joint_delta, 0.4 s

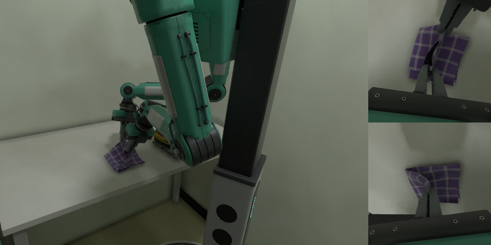R joints 4 16 -31 91 38 -82 60, 414 -98 81, -12 36 -92, -55 -80 -24, 2. L joints -18 -8 -40 94 -37 -65 17, 337 -46 81, 46 3 -89, -40 -89 -23, 9. Torso joints 920. Base. Camera -238 712 603, 38 -84 -38, -89 -44 9

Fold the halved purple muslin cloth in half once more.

R490506505497505513491498 L501495494481483507521496
